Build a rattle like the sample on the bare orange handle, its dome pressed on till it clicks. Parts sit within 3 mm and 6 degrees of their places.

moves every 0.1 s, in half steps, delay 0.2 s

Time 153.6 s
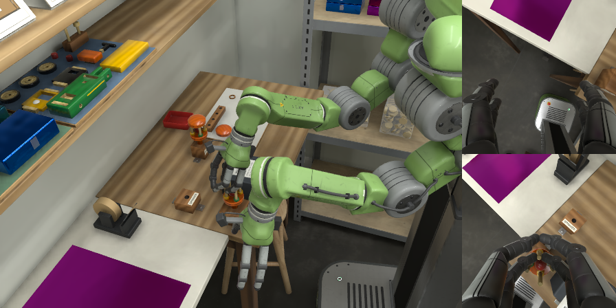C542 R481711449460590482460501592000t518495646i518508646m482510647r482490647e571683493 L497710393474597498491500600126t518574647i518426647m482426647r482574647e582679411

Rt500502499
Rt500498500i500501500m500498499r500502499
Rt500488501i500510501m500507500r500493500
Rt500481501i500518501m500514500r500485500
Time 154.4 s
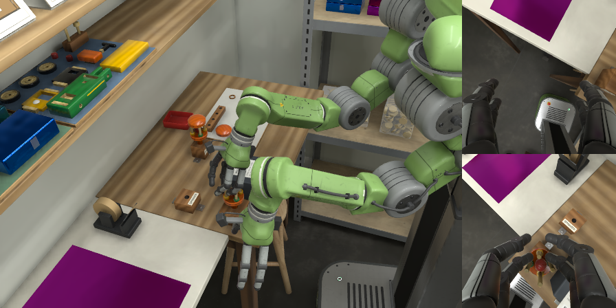C542 R481711449461590482460501592032t518476647i518523647m482523647r482477647e571683493 L497710393475597498491500600126t518574647i518426647m482426647r482574647e582679411

hold
R503486501
R503468503
R514460507
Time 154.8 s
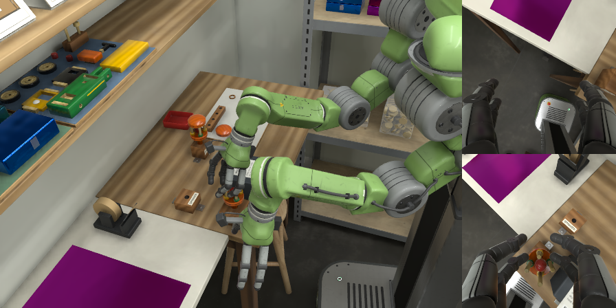C542 R481710449460590482460501592036t518474647i518526647m482526646r482474647e570682493 L497710393475597498491500600126t518574647i518426647m482426647r482574647e582679411

R528460513502500499500
R533470514
R528480513502500499500
R518488509
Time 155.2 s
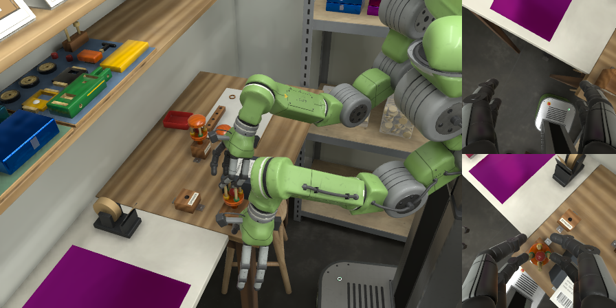C542 R486702451461590482460501592036t518474647i518526647m482526646r482474647e572681493 L497710393475597498491500600126t518574647i518426647m482426647r482574647e582679411

hold
R501498502502500499500
hold
hold
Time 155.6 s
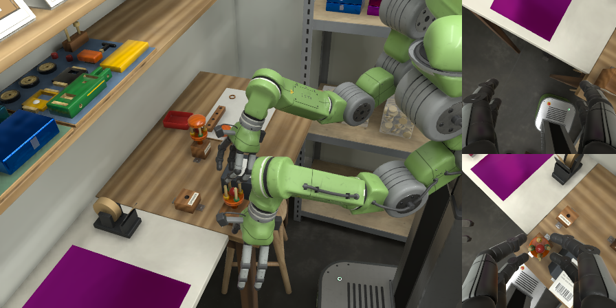C542 R488701452461590483460500592036t518474647i518526647m482526646r482474647e573680494 L497710393475597498491500600126t518574647i518426647m482426647r482574647e582679411

hold
hold
hold
R503484505t500496500i500504500m500504500r500496500
R502472514500504500500t500491500i500510500m500510500r500490500
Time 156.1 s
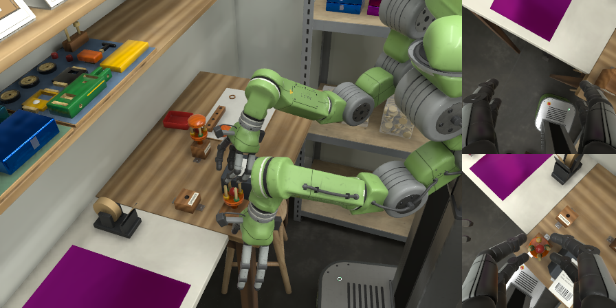C542 R488701452461591483460500592036t518474647i518526647m482526647r482474647e573680493 L497710393474597498491500600126t518574647i518426647m482426647r482574647e582679411

R501484541500512500500t500486500i500515500m500515500r500485500
R501504570500518500500t500486500i500515500m500515500r500485500
R502514590500522500500m500510500
R501518598500524500500
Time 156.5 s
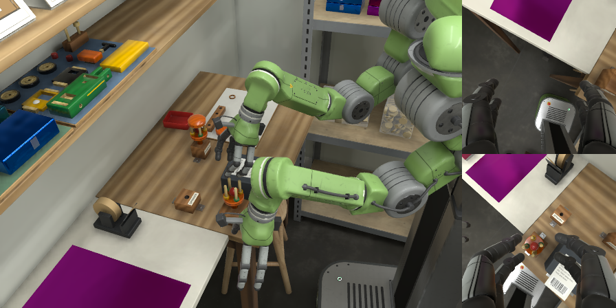C542 R487699463460591487469500595066t518459647i518541647m482541647r482460647e574680496 L497710393475597498491500600126t518574647i518426647m482426647r482574647e582679411

R502520600500526500500
R501520598500526500500
R500520599502526499500
R499520598502526499500
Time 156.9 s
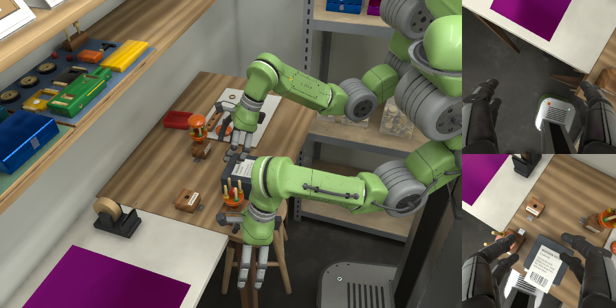C542 R487703483458590493486501599071t518456647i518544647m482543647r482457647e579684503 L497710393474597498491500600126t518574647i518426647m482426647r482574647e582679411

R500518599502528499500
R502520600502528499500
R502520600503526501500
R500520599503526501500
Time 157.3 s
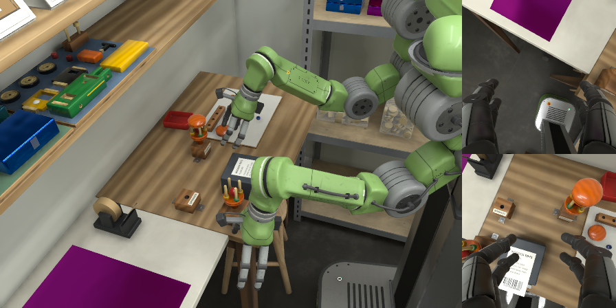C542 R487707505458591502506501600071t518456647i518544647m482544647r482456647e582686509 L497710393474597498491500600126t518574647i518426647m482426647r482574647e582679411

R500518599500526500500
R500520599500526500500
R493526596503526501500
R486534588502528499500
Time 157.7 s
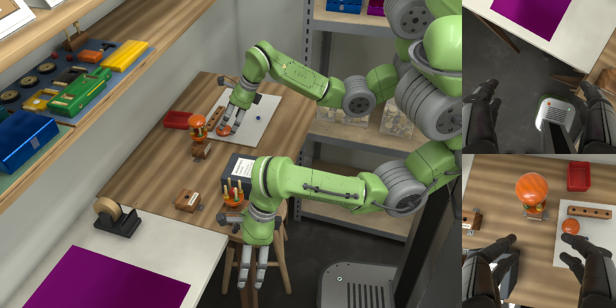C542 R486713530459591511528501596072t518456647i518544647m482544647r482456647e582687513 L497710393474597498491500600126t518574647i518426647m482426647r482574647e582679411

R476540577502526499500
R468544563503524501500
R467542548501520502500
R473536537501516502500
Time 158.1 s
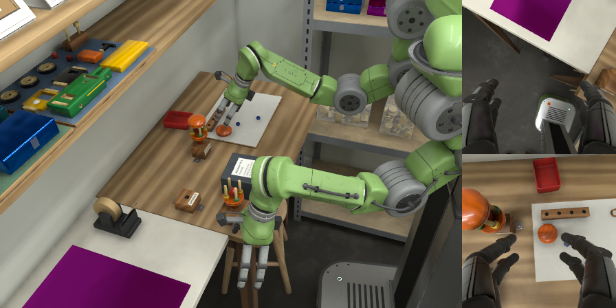C542 R482721545463591518544500590072t518456647i518544647m482544647r482456647e576688517 L497710393474597498491500600126t518574647i518426647m482426647r482574647e582679411

R479528527501512502500
R484518518501510502500
R493508508
hold
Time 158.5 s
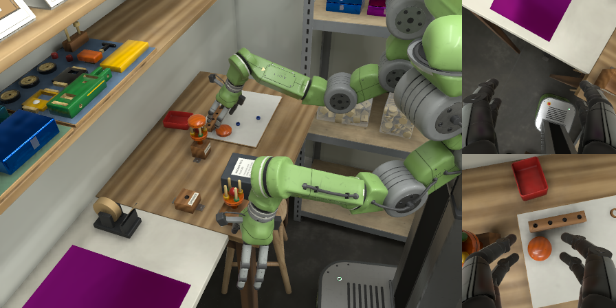C542 R476728552465591522554500584072t518456647i518544647m482544647r482456647e571688520 L497710393474597498491500600126t518574647i518426647m482426647r482574647e582679411

hold
hold
hold
R501498497
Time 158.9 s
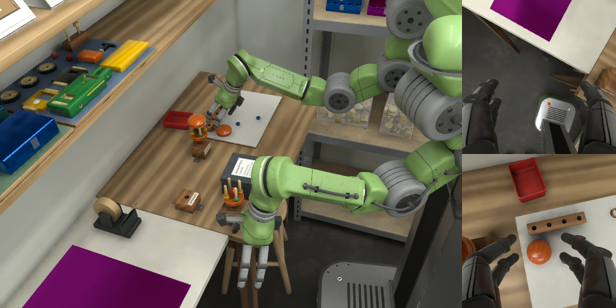C542 R476728552464591522553500585072t518456647i518544647m482544647r482456647e571688520 L497710393474597498491500600126t518574647i518426647m482426647r482574647e582679411

R500498496
hold
hold
hold
R501514502502500499500
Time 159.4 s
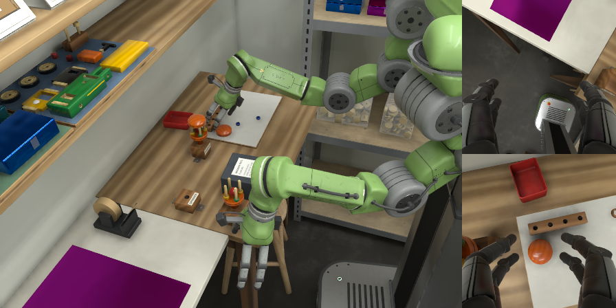C542 R476728552464591522553500585072t518456647i518544647m482544647r482456647e571688519 L497710393474597498491500600126t518574647i518426647m482426647r482574647e582679411

R498530505
R499540503
R503544501
R503536501
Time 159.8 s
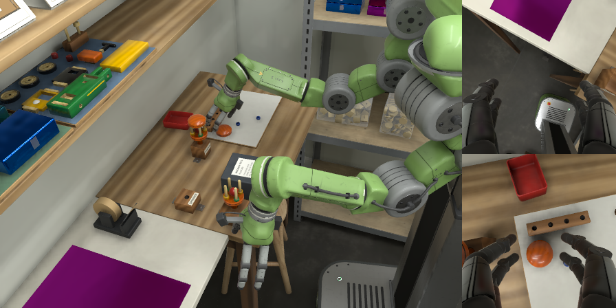C542 R475735552465591523553499585072t518456647i518544647m482544647r482456647e571690519 L497710393474597498491500600126t518574647i518426647m482426647r482574647e582679411

R503524501
R504512498
R502502499
hold
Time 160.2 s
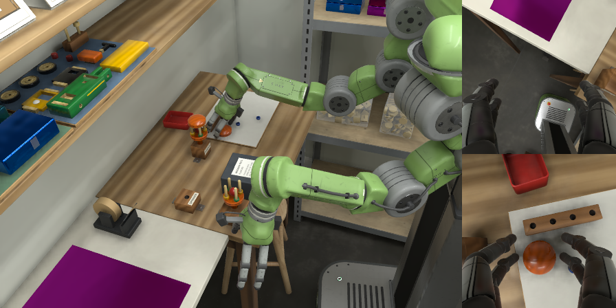C542 R475740552465591523553499584072t518456647i518544647m482544647r482457647e572691519 L497710393474597498491500600126t518574647i518426647m482426647r482574647e582679411

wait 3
R503500501
Rr500499500
hold
hold
Rt500505500i500495500m500494500r500505500
Rt500511500i500489500m500489500r500511500
Rt500512500i500488500m500488500r500512500
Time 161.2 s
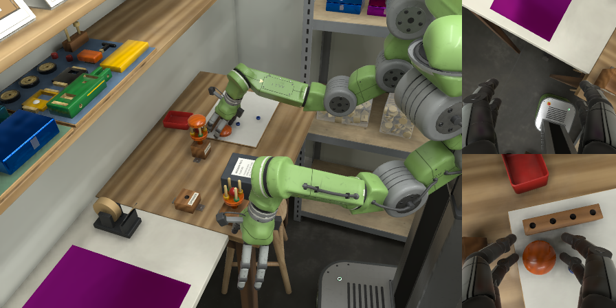C542 R475740552465591523553500585071t518456647i518544647m482544647r482456647e572691519 L497710393474597498491500600126t518574647i518426647m482426647r482574647e582679411

Rt500505500i500490500m500495500r500512500
Rt500505500r500501500
Rt500504499i500496499m500494499r500506499
Rt500512497i500486496m500482496r500517496
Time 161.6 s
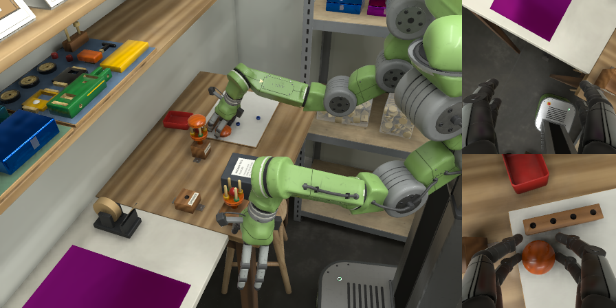C542 R475740552465591523553500585049t518467647i518532647m482535647r482463647e572691519 L497710393474597498491500600126t518574647i518426647m482426647r482574647e582679411

Rt500518494i500475491m500471491r500529492
Rt500516495i500477492m500471491r500530492
Rt500492502i500510503m500496500r500507500
R502494499m500496501r500508501
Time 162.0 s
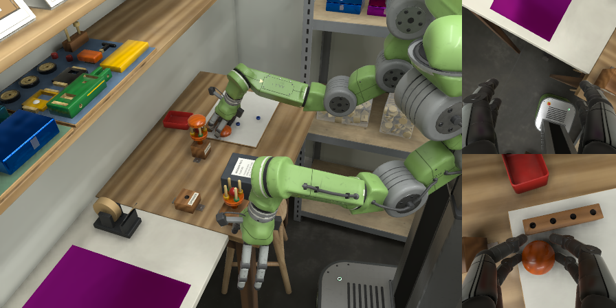C542 R475740552465591523553500584011t518484642i518511640m482533646r482464646e572691519 L497710393474597498491500600126t518574647i518426647m482426647r482574647e582679411

R502482499r500510500
R500470500m500493500r500511500
R501462502m500491499r500511499
R503462501m500489498r500511498
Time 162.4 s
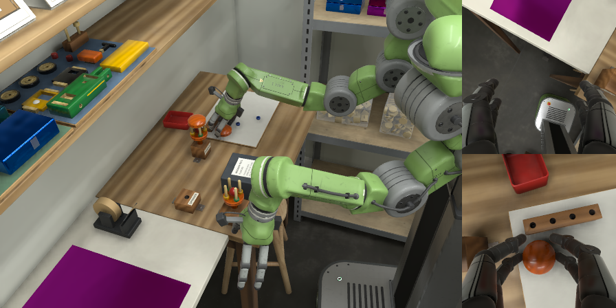C542 R475737552465591523553500585042t518471646i518529647m482536648r482465647e572690519 L497710393474597498491500600126t518574647i518426647m482426647r482574647e582679411

R502466499m500488498r500512498
R502476499m500487498r500513498
Rm500486497r500513497
Rm500485497r500514497
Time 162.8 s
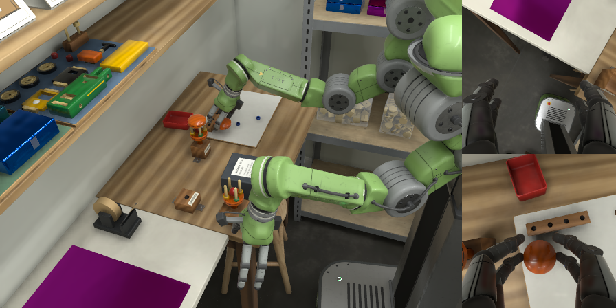C542 R475730552465591523553499585043t518470646i518530647m482536648r482466648e571689519 L497710393474597498491500600126t518574647i518426647m482426647r482574647e582679411

Rm500484497r500515497
Rm500483497
Rm500482496r500516496
Rm500481496r500517496
Rm500480496r500518496
R507494492501496502500m500479495r500518495
R515484480501490502500r500519495
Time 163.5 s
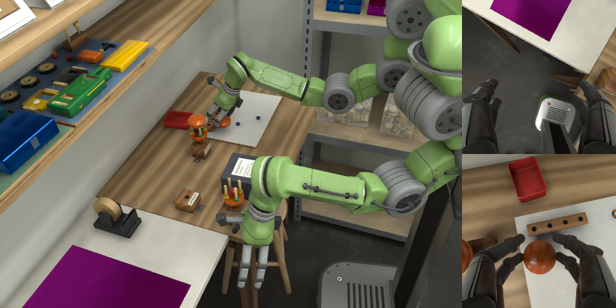C542 R475730552465591523553499585043t518470646i518530647m482535647r482466647e571689520 L497710393474597498491500600126t518574647i518426647m482426647r482574647e582679411

R523474463500484500500m500478495r500520495
R530466446500476500500m500477494
R536460435500470500500m500476494r500521495
R540454424499466498500m500475494r500522494
